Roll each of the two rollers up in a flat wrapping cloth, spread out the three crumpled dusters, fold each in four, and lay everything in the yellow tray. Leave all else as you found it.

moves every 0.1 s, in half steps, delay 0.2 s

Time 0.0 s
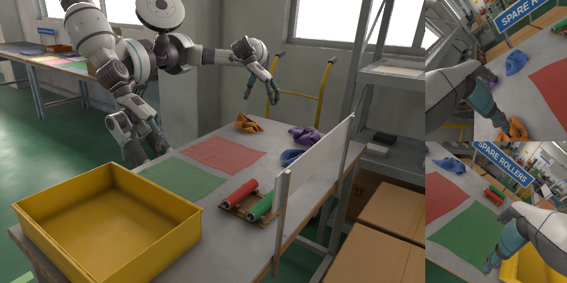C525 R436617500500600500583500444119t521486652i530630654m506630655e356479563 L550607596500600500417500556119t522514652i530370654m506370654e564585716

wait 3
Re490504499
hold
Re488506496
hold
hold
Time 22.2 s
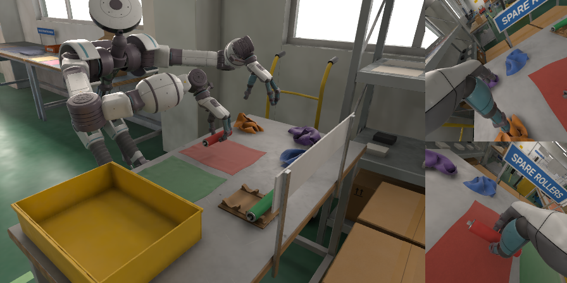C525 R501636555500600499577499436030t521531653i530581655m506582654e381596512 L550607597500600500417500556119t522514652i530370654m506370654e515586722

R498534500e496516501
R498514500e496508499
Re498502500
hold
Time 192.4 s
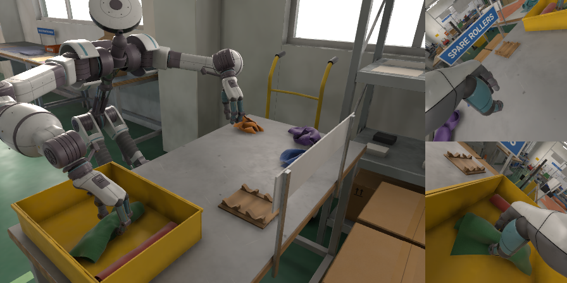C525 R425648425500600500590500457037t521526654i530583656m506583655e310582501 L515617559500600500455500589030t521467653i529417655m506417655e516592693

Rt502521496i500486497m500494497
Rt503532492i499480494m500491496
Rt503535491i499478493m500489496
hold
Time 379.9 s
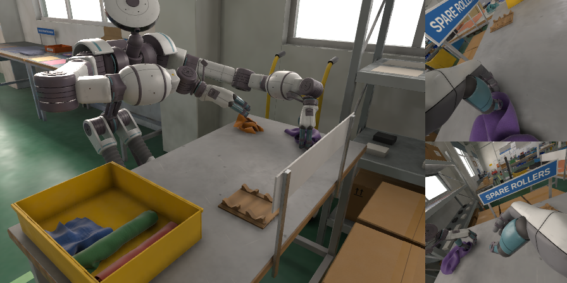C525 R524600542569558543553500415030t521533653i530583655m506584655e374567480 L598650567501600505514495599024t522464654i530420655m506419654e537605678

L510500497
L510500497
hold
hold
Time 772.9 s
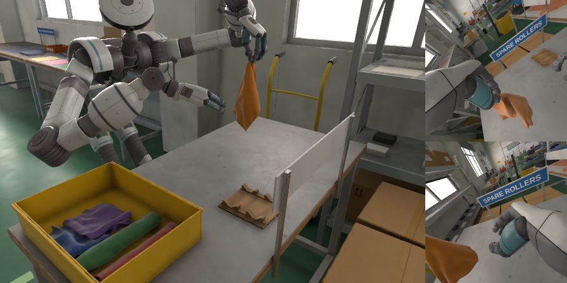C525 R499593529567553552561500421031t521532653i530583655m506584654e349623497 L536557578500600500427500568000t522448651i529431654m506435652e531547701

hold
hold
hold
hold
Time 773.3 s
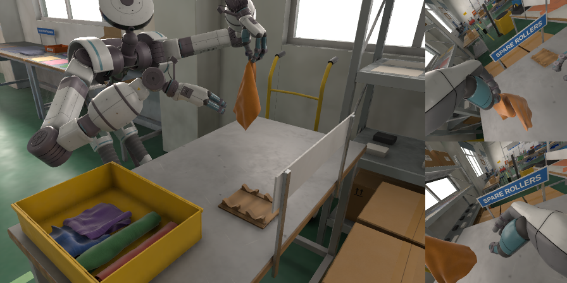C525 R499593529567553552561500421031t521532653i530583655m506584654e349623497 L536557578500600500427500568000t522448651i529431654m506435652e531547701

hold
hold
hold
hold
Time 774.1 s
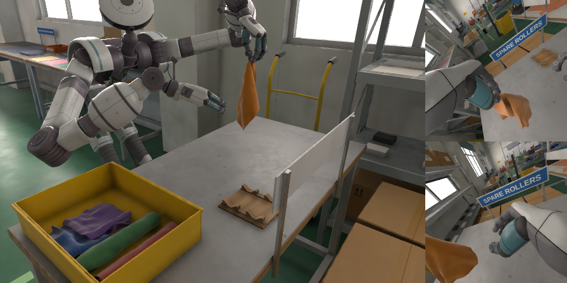C525 R499593529567553552561500421031t521532653i530583655m506584654e349623497 L536557578500600500427500568000t522448651i529431654m506435652e531547701

hold
hold
hold
hold
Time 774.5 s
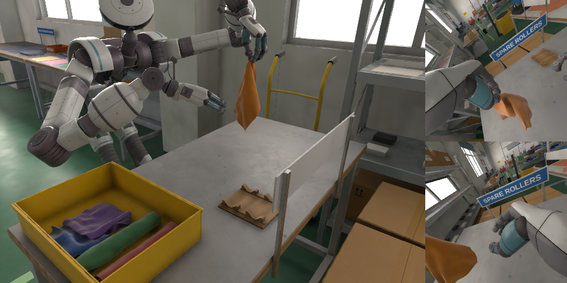C525 R499593529567553552561500421031t521532653i530583655m506584654e349623497 L536557578500600500427500568000t522448651i529431654m506435652e531547701

hold
hold
hold
hold
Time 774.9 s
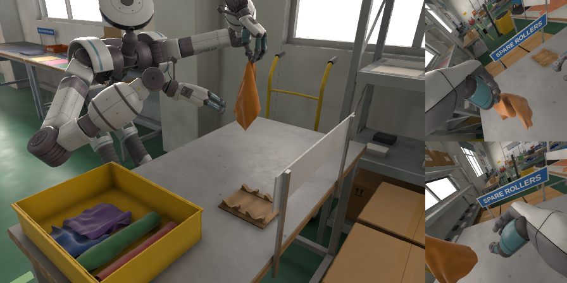C525 R499593529567553552561500421031t521532653i530583655m506584654e349623497 L536557578500600500427500568000t522448651i529431654m506435652e531547701

hold
hold
hold
hold
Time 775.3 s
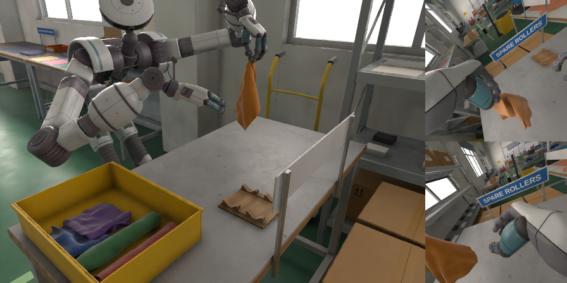C525 R499593529567553552561500421031t521532653i530583655m506584654e349623497 L536557578500600500427500568000t522448651i529431654m506435652e531547701

hold
hold
hold
hold
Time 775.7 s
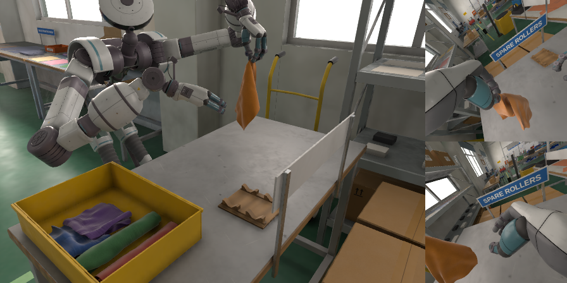C525 R499593529567553552561500421031t521532653i530583655m506584654e349623497 L536557578500600500427500568000t522448651i529431654m506435652e531547701

hold
L500500500500506500500
R502498500500498500500 L500500502500512500500
R504496501 L499498504500520502500
R506496501498496500500 L499498504502524502500
R506498501498496502500 L501498504502528502500
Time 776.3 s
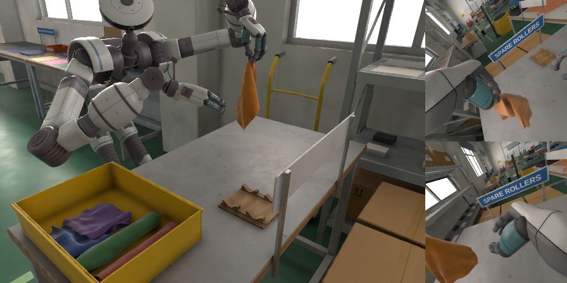C525 R499592529566553553562500421031t521532653i530583655m506584654e349623497 L536557578500600501430500571000t522448651i529431654m506435652e531547702

R506496499500494502500 L501498504502530500500
R504496499500494502500 L501498504502530500500
R504496499 L499498504502530502500
R506496499498496500500 L500498502502530502500e500502502
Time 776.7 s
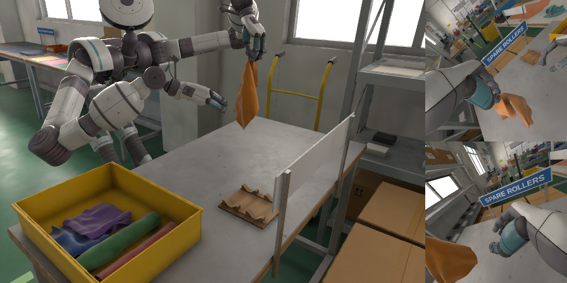C525 R500592529564554554564500423031t521532653i530583655m506584654e351622497 L536557579500600502445498583000t522448651i529431654m506435652e532550704

R508496501500494500500 L500498502502530502500
R506496501500494502500 L499498504502530500500
R506496501498496502500 L499498504502530500500
R508498501498496500500 L499498504502530502500
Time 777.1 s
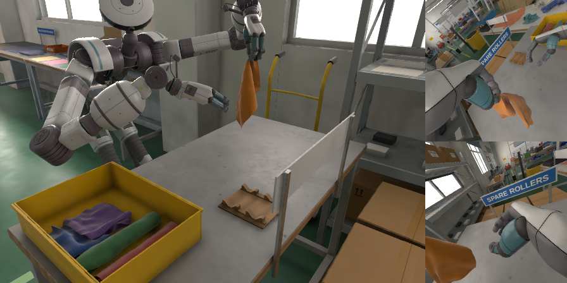C525 R501591530562555556567500426030t521532653i530583655m506584654e353622496 L536556579499600504464496593000t521448651i529431654m506435652e532551704

R508498501500494500500 L499500504502532502500
R508496501500494502500 L501500504502532502500
R508494501500494502500 L499498504504530501500m501505498
R508496501 L499498504504530501500
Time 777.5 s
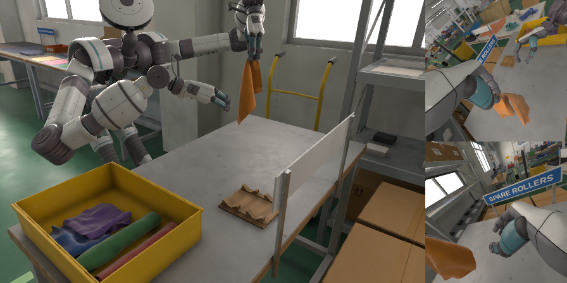C525 R503590530560556558570500428030t521532653i530583655m506584654e354621496 L536556580500600505486495599000t521448651i529431654m506435652e532554703

R508496501500496500500 L497498504504530501500e502502488
R508496501498494500500 L499498504502530500500
R508494501498494500500 L499498506502530498500
R508500501500494502500 L499504506504530499500
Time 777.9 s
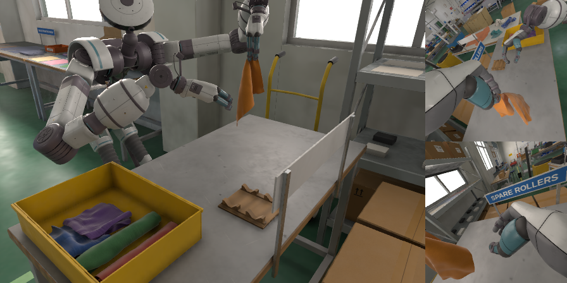C525 R504589530557556560572500431030t521532653i530583655m506584654e356619496 L535556581501600507508493599000t521448651i529431654m506435652e533555700

R510496501 L499498504504530499500
R508496501500496500500 L499496504504530499500
R508496501498494500500 L497498506504530499500
R508494501498494500500 L497498506504530499500m500505498
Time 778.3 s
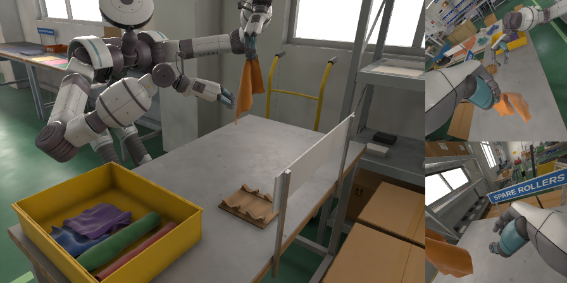C525 R506589531554557562575500434030t521532653i530583655m506584654e359618496 L535556583504600508527491596000t521448651i529431654m507435652e533556697

R510496503500496502500 L499498506504530499500
R512496504500496502500 L499498504502530498500
R512496504500494500500 L499498504502530498500e500492482
R510496503500494500500 L499500506504530499500
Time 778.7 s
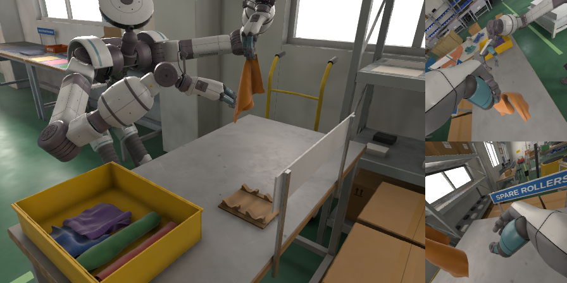C525 R508588531552558563577500437030t521532653i530583655m506584654e361617496 L535555584507599510550488586000t521448651i529431654m506435652e534556692

R508496503498494500500 L497498508504530499500
R510496503 L497498506504530499500
R510498503500496502500 L499498504504530499500
R512496504500494502500 L499498506504530499500
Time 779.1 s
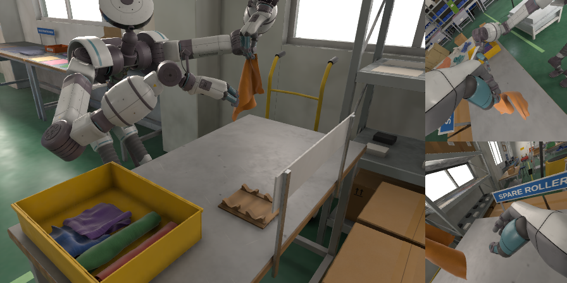C525 R510587532549558565580500440030t521532653i530583655m506584654e364616496 L535555585511599510567486573000t521448651i529431654m506435652e534555689

R512496504 L497498506502532498500
R510496503498496500500 L497500506502530498500
R510496503498494500500 L497500506503530496500
R510494503500494500500 L497498506503530496500
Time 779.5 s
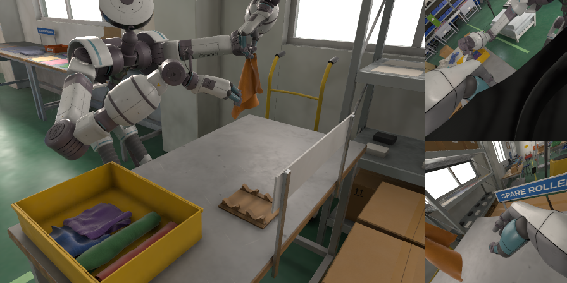C525 R512586533546559566582500443030t521532653i530583655m506584654e367616496 L535555586514599509582484556000t521448651i529431654m506435652e534555684

R511496506500494500500 L497498506503530496500
R511498506 L499498506500530498500
R511498506498496502500 L499498506500530498500
R509496505498494502500 L497498506501530496500
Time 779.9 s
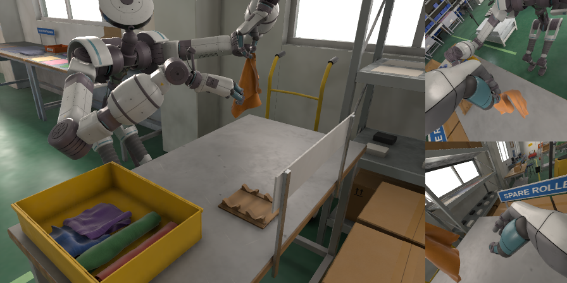C525 R514585534543559568584500446030t521532653i530583655m506584654e370615496 L534554587518598506591481536000t521448651i529432654m506435652e533555680

R509496505 L495498505503530496500e477370551
R509498505500496500500e514496498 L497498508503530496500e475366551
R509496505500494500500 L498492512501532496500e477396535
R509490505 L498488514498532498500e484442516
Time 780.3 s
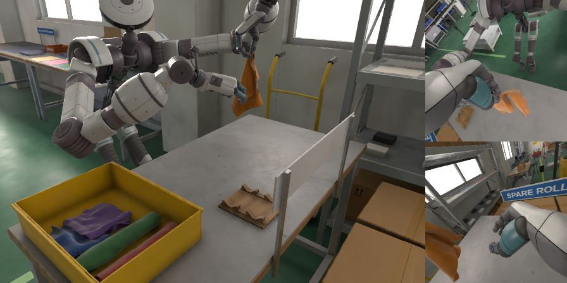C525 R516585535541561568586500449030t521532653i530583655m506584654e374614496 L534555588521598502596479516000t521448651i529432654m506434652e532549680

R513498508498496502500 L499502506500532498500e492478499
R516500504498496502500 L503502505500530498500e492478499
R514498504500494500500 L499500504501530496500e492476499
R507500505500494500500 L497498506501526496500
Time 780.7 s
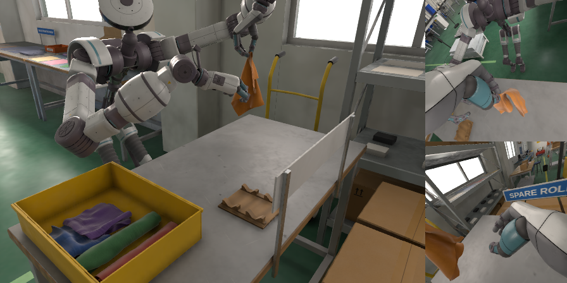C525 R518584537538561569588500452030t521532653i530583655m506584654e377613496 L533554590523597497597477493000t521448651i529432654m506434652e529534685

R505496507 L495496505500522498500e492478503
R506498503 L497500504500516498500
R506498501500498500500 L499498504500510498500e494482503
hold
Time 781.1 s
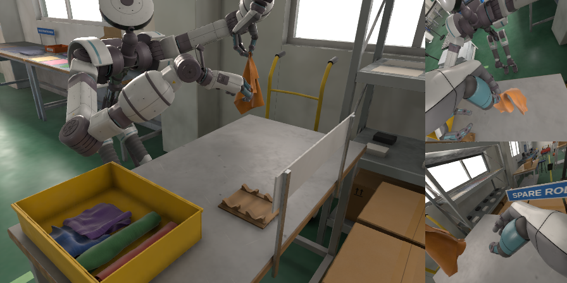C525 R520584537535561571589500455030t521532653i530583655m506584654e380613497 L533553590524597493594475476000t521448651i529432654m506434652e527530684

R500500500 L502498500500502500500
L500500500
hold
L500500500
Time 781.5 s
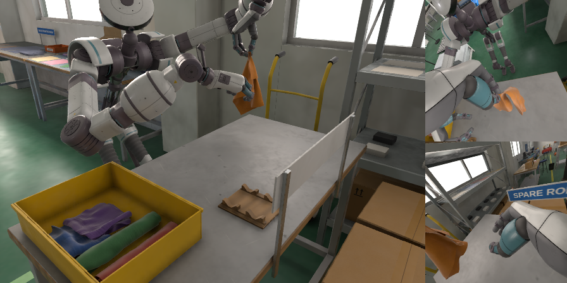C525 R521584538535561571590500456030t521532653i530583655m506584654e381612497 L533553591525597492592474470000t521448651i529432653m506434652e526527685

hold
hold
hold
hold
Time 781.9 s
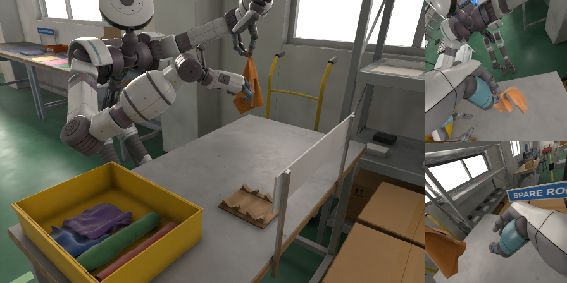C525 R521584538535561571590500456030t521532653i530583655m506584654e380613497 L533553591525597492592474470000t521448651i529432653m506434652e526528685

hold
hold
hold
hold
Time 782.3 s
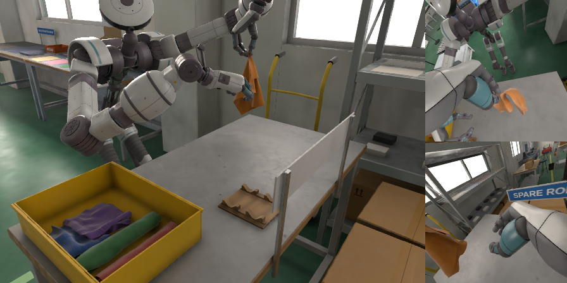C525 R521584538535561571590500456030t521532653i530583655m506584654e380613497 L533553591525597492592474470000t521448651i529432653m506434652e526528685

hold
hold
hold
hold
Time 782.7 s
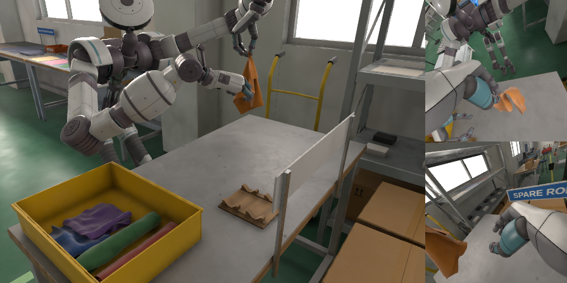C525 R521584538535561571590500456030t521532653i530583655m506584654e380613497 L533553591525597492592474470000t521448651i529432653m506434652e526528685

hold
hold
hold
R503502506t500499500i500501500m500501500
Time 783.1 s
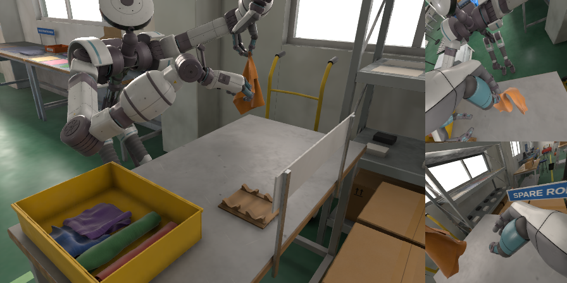C525 R521584538535561571590500456030t521532653i530583655m506584654e380613497 L533553591525597492592474470000t521448651i529432653m506434652e526528685

R506504515502500498500t500498500i500502500m500502500
R511506526506500497500
R514506532508500497500
R517506537509500495500
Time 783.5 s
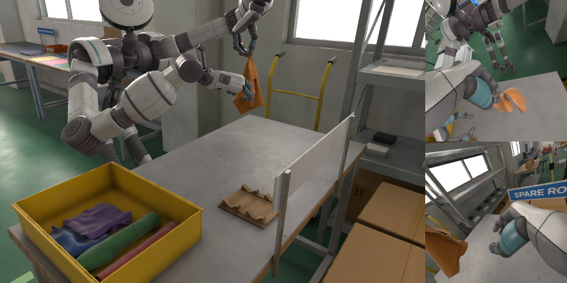C525 R521584540535560572590500456033t521531653i530584655m506585654e381613498 L533553591525597492592474470000t521448651i529432653m506434652e526528685

R517508539509498495500
R517508539509498495500
R517506541509500495500
R517508541509500495500
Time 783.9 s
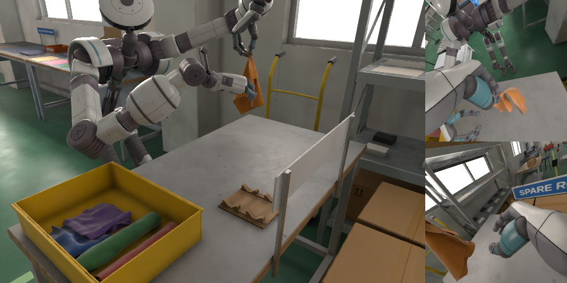C525 R525585548536555576590500457034t521531653i530585655m506586654e384617500 L533553591525597492592474470000t521448651i529432653m506434652e526528685

R517508541509500495500
R517508539511500495500
R517508541511500495500e514520516
R517510541509498495500e514518514
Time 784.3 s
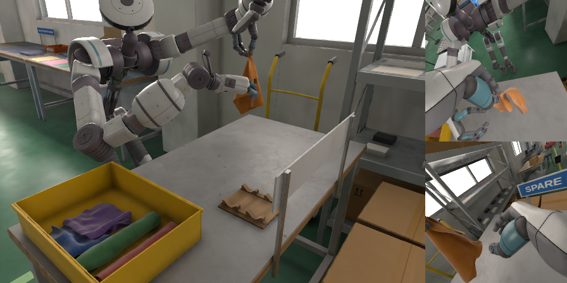C525 R528586555538549578590500457034t521531653i530585655m506586654e387622504 L533553591525597492592474470000t521448651i529432653m506434652e526528685

R517506541507498495500
R519508539506500497500
R519506539
R519508541502500498500
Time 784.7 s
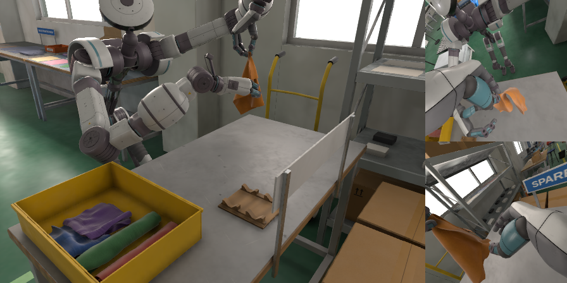C525 R531588565538542582591500458034t521531653i530585655m506586654e390626507 L533553591525597492592474470000t521448651i529432653m506434652e526528685

R519508539
R517508535
R514504528
R509502519
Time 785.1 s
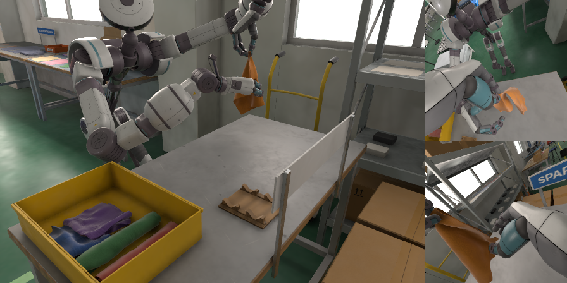C525 R535589572539541583591500458034t521531653i530585655m506586654e395629511 L533553591525597492592474470000t521448651i529432653m506434652e526528685

R506502515
hold
hold
hold
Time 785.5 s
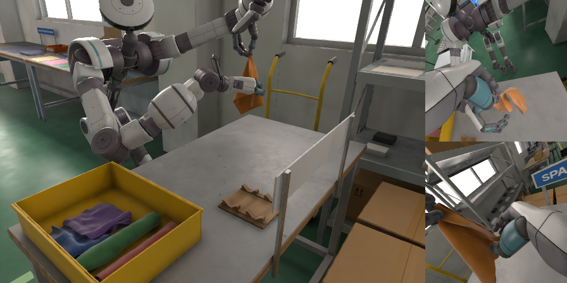C525 R537590577539541583591500458034t521530653i530585655m506586654e398630513 L533553591525597492592474470000t521448651i529432653m506434652e526528685

R500500500t500504500i500496500m500497500
Rt500505500i500494500m500495500
Rt500505500i500494500m500495500
Rt500504500i500494500m500495500
Rt500503500i500494500m500495500
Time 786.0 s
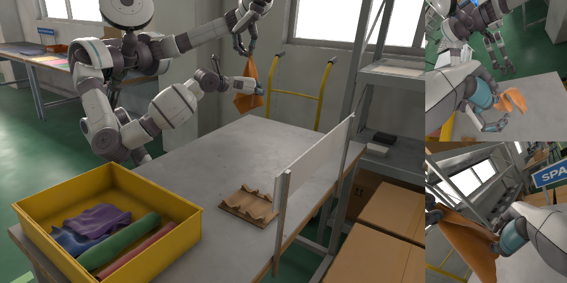C525 R537590577539541583590500457026t521534653i530581655m506582654e398630513 L533553591525597492592474470000t521448651i529432653m506434652e526528685

Rt500503500i500494500m500495500
Rt500504500i500494500m500495500
Rt500504500i500494500m500495500
Rt500504500i500493500m500495500
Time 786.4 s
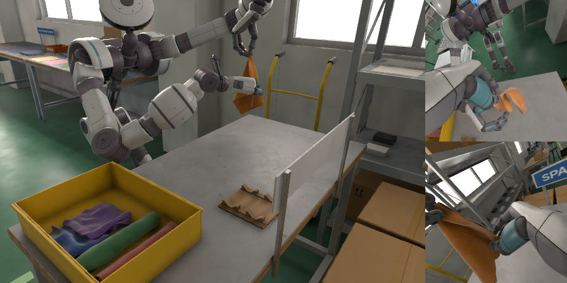C525 R537590577539541583591500457016t522538653i530573655m506576655e398630513 L533553591525597492592474470000t521448651i529432653m506434652e526528685

Rt500504500i500494499m500495500
Rt500504500i500493499m500495500
Rt500504500i500494499m500495500
Rt500505500m500495500
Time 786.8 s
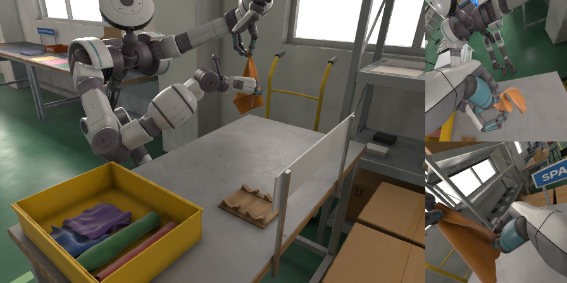C525 R537590577539541583591500457004t522543653i530565655m506569655e398630513 L533553591525597492592474470000t521448651i529432653m506434652e526528685

Rt500505500m500495500
Rt500507499m500495499
Rt500505499i500498499
Rt501513496i499491497m500497498
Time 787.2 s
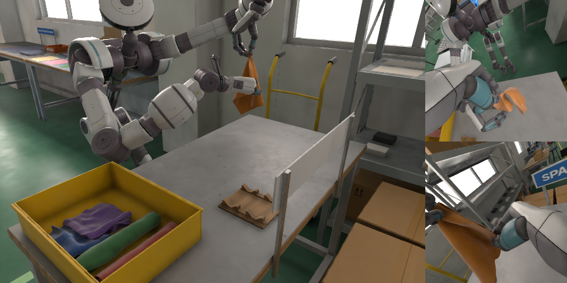C525 R537590577539541583591500457000t522545654i530563655m506564655e398630513 L533553591525597492592474470000t521448651i529432653m506434652e526528685

Rt502523492i499483494m500495497
Rt503530487i499478490m501492495
Rm501492496
Rt503529488
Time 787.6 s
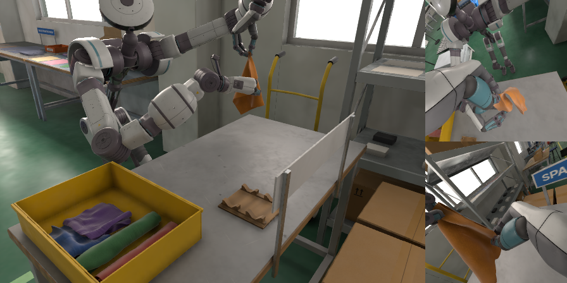C525 R537590577539541583591500457000t522548654i530563655m506561653e398630513 L533553591525597492592474470000t521448651i529432653m506434652e526528685

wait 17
R495492493498500502500 L502500500500494502500
R490484486494502503500 L502500498502488502500e497494504
R481476477489504507500 L504500499501480504500
R476470472487504508500 L504498499501476506500
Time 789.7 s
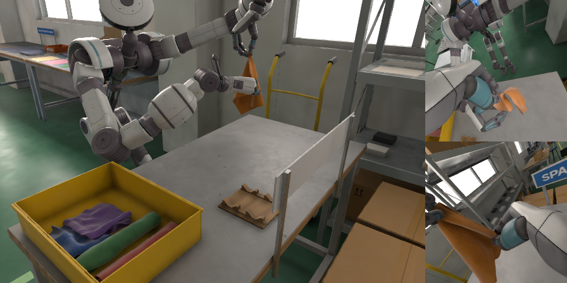C525 R537589577539541582591500457000t521549653i528564655m506560653e398629513 L533553591524597492592474471000t521448651i529432653m506434652e526528685

R472462468485502508500 L506500499501472506500
R472460466485502508500 L508500497501470506500
R472458466483504510500 L508500497499468506500e500500512
R472456468480504511500e494434469 L508500497499468508500e500498514
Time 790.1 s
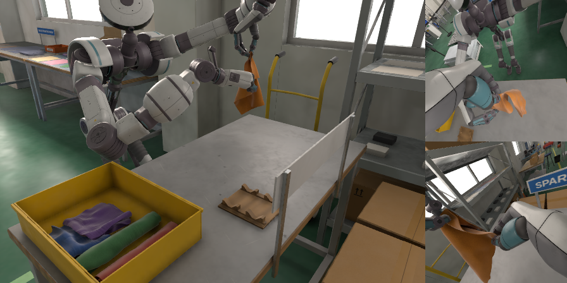C525 R532584571539550577589500455000t520549653i528564655m506560653e397622508 L534553591521598497597478487000t521448651i529432654m506434652e526528686

R475450474480504511500e500428472 L506500499499470508500
R479446479480506511500 L508502497499470508500
R482446483480506513500 L508504497497468508500
R486442488480506513500 L510504497497468508500
